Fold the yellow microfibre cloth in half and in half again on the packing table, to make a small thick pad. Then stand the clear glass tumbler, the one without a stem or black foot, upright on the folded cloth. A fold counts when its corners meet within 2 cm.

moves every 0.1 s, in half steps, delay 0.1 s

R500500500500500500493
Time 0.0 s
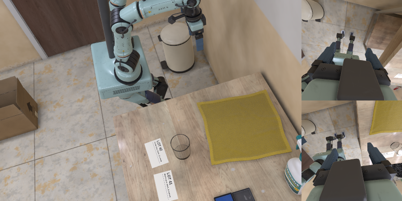C552 R501746509500600500523500403094e428706513 L493773581500600500523500403094e430711622

R509504496499504497500
R524508488497510494493
R546518477495520488500
R567526468492528485493
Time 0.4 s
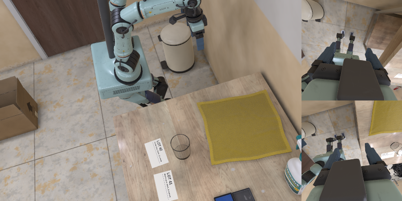C552 R503747508502600499519499402080e429706512 L493773581500600500523500403094e430711622

R582536460491534482500
R589542457491538479493
R591544456490540476500
R590546455490540476493
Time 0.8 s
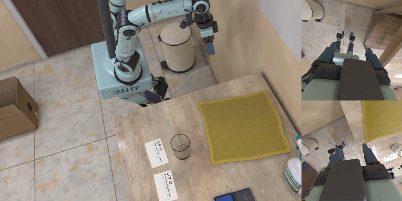C552 R517753502512599493499493400066e436708510 L493773581500600500523500403094e430711622

R590548455490540476500
R588550454490540476493
R587550456488540476500
R587552456488540476493
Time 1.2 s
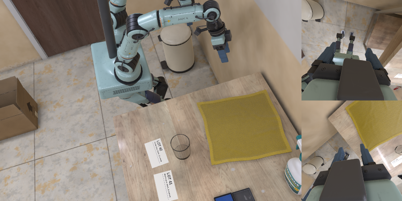C552 R532761494522596483474489404052e444712507 L493773581500600500523500403094e430711622

R584552456488540476500
R584554456489540478493
R582556457489540478500
R582558457489538478492
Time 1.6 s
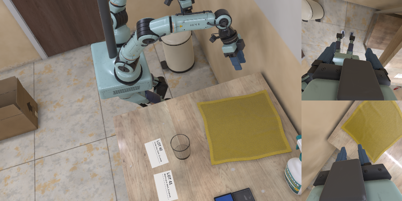C552 R547770486529591470450487414038e454718505 L493773581500600500523500403094e430711622

R579560458488538476500
R576560459488540476500
R572564459488540476500
R571568461490540476500
